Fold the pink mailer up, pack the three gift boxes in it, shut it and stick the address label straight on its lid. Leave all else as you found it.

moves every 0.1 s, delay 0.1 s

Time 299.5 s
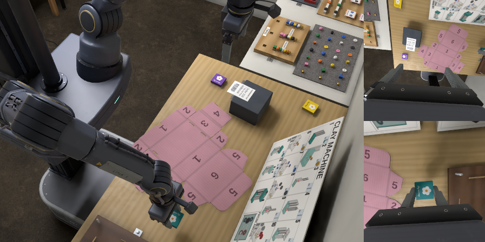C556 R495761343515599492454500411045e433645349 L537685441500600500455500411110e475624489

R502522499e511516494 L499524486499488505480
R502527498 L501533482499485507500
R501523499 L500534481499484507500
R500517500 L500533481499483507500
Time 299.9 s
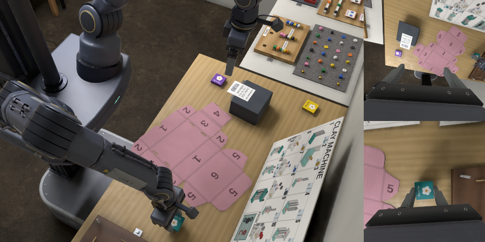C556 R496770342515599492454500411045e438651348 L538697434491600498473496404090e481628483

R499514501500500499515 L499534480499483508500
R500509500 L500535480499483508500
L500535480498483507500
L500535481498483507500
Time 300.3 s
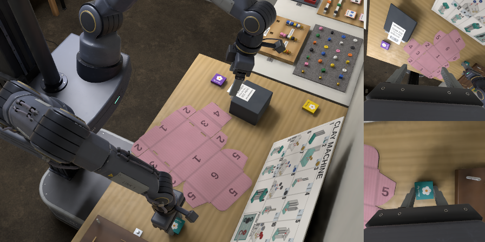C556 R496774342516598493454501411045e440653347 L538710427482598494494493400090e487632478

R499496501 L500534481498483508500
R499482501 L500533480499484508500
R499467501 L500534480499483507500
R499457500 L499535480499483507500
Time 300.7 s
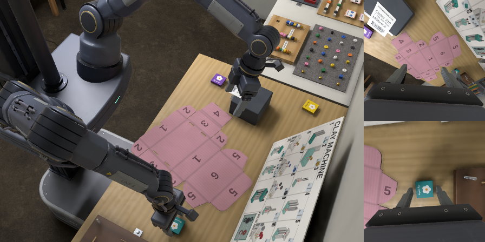C556 R496770342516598492455500411060e438652348 L539724419474596487519492402090e494640472

R499459501 L500534480498483507500
R499474501 L500533481498484507500
L500534481499483508500
L500535480499483508500
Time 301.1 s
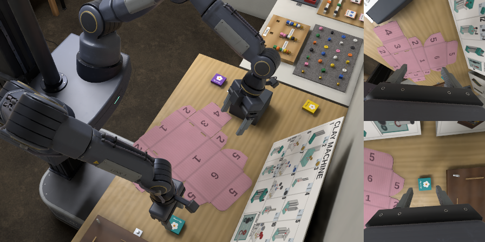C556 R496757342516598492455501411060e431643349 L539739410468592478543494410090e500650467

L500534480499483507500
R499499500 L500534480498483507500
L500533481498484507500
L500532482499490504500
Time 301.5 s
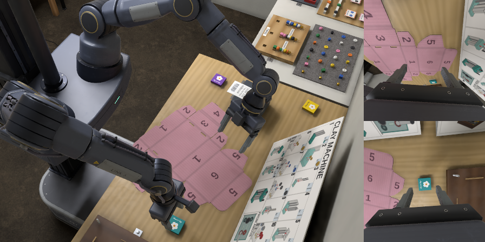C556 R496757342516598493455501411060e431643349 L540755401464587467566499425090e507664461

L500529484500495502500
L499518489
L499509495
hold
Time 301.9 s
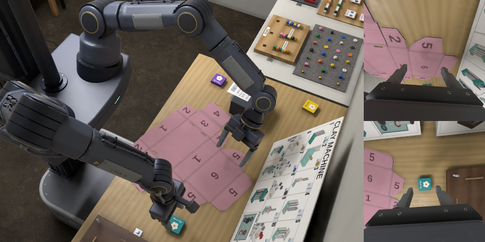C556 R496757342516598493455501411060e431643349 L540763396463586466569501428090e508671458

hold
hold
L500509501
L500519500
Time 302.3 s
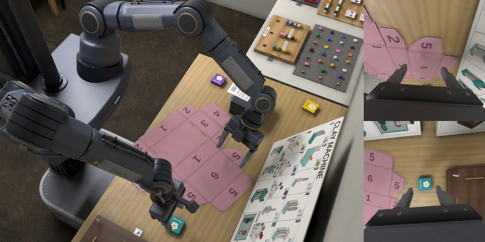C556 R496757342516598493455501411060e431643349 L540765396464587466569500428090e509672457

L499523500
L499520500
L499516501
L499513501
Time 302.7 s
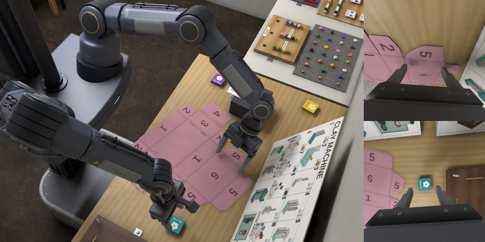C556 R496757342516598493455501411060e431643349 L540774396463587466569501428090e510679456

hold
hold
L496505501500499500500
L493505501500498500500
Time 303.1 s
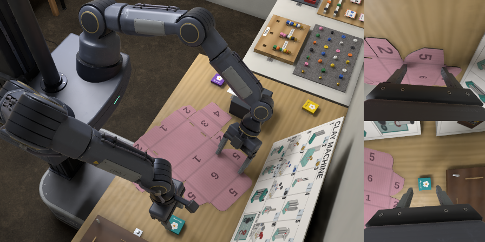C556 R496757342516598493455501411060e431643349 L540774396464586465569500428090e510679456

L489505502500495500500
L486506505501493500500
L486506509501491500500
L488506513500490500500
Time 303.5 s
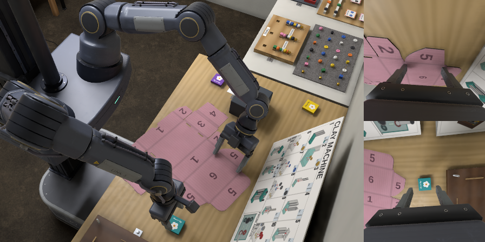C556 R496757342516598493454501411060e431643349 L537774397467587462575500434090e509673458

L489506517500489500500
L490506519500489500500
L490506520500489500500
L490506520501489500500
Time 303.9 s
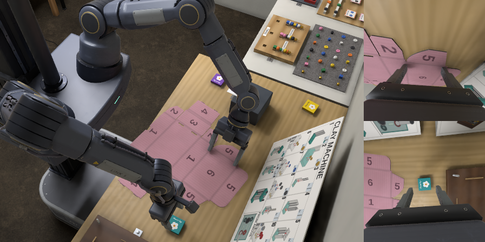C556 R496757342516598493454501411060e431644349 L535774401472586458583500445090e509668463

L491506521501489500500
L491506522501489500500
L492506524501488500500
L492506525501488500500
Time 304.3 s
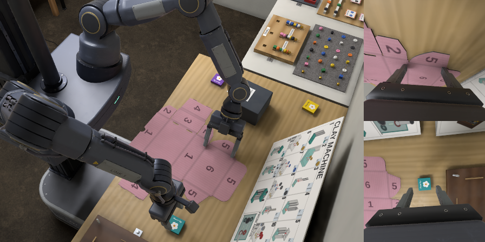C556 R496757342516598493454501411060e431644349 L531774409480586453592500461090e508661470

L493506525501488500500
L494506525501488500500
L494506525501487500500
L494506524501488500500
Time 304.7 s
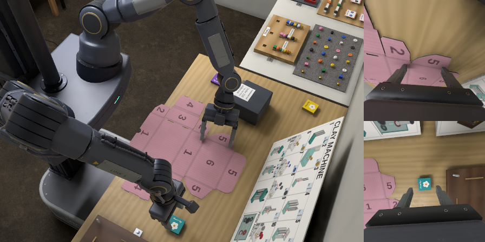C556 R496757342516598493455501411060e431644349 L530774416487586451597500475090e508658476

L495506520501490500500
L496506515502493500500
L497506510502496500500
L497506508
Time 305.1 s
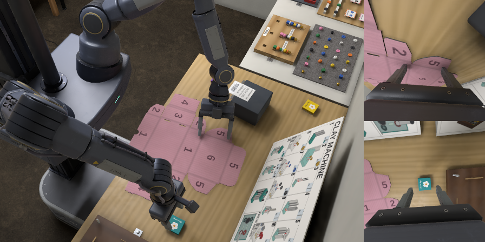C556 R496757342516598493455501411060e431644349 L529774422494586449599500487090e508656483

L498506507501499500500
hold
hold
hold
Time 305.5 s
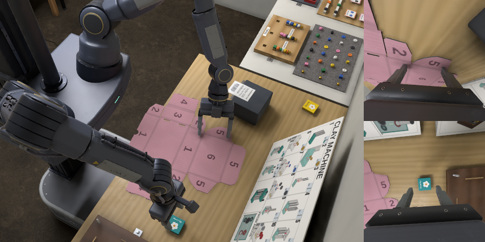C556 R496757342516598493455501411060e431644349 L529774422494586449599500488090e508656484

L497506506502498500500
L496506508502495500500
L493506511502492500500
L491506513502489500500
L490506513501488501500
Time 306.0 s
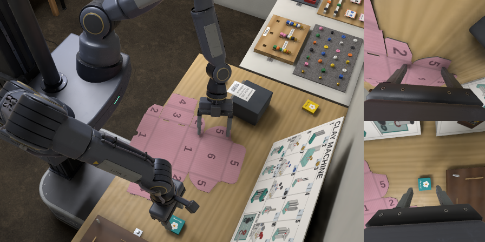C556 R496757342516598493455501411060e431644349 L528774424498586449600500496090e507655487

L490506512501489501500
L491506510501492500500
L492506508502494500500
L494506506
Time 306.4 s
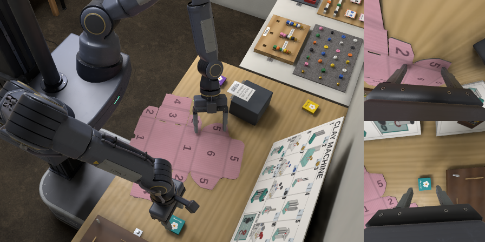C556 R496757342516598493455501411060e431644349 L526774427505586449600500509090e507655492

L495506505501498501500
hold
hold
hold
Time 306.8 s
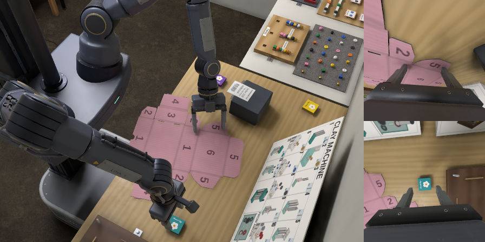C556 R496757342516598493455501411060e431644349 L525774428506586449599500512090e507655494

R500501514499497497460 L498493499
R500504528497494494460 L500482494502501500460
R499505540497492491460 L507477480501504500500
R498505543497491490500 L513481470500507500500
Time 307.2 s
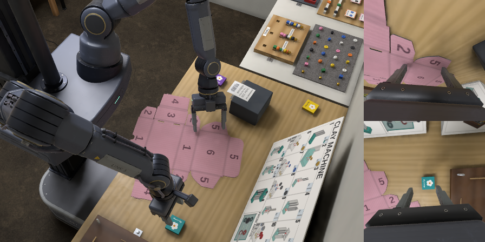C556 R496758348520598492458501409060e432642352 L525771427506586450599500511090e505651490

R499506540497492491460 L515488466500508500500
R500506537497493492460e523489548 L514492468500507500500
R499506535498493493472e527492565 L512495471500507500500
R497505534498493493500e529497583 L512495473500507499500
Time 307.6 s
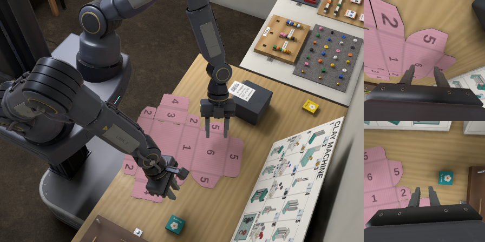C556 R496760364533594490469501405020e438636368 L531765415500587450600500501050e502649476

R499504532497494492500e525504588 L512496474500506499500
R499504532498494493500e519512582 L512495474500506500500
R500505536497492491500e514520582 L512495471500505500500
R500505541497491490500e507524579 L512495473500504500500
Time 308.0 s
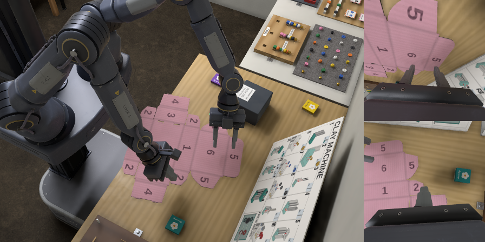C556 R495763377543590492478502403000e448637402 L536764404496587450600500492050e502652466

R500505542497493492500e500523568 L506497482
R499504535498496495500e495517547
R499503521e496509524
hold
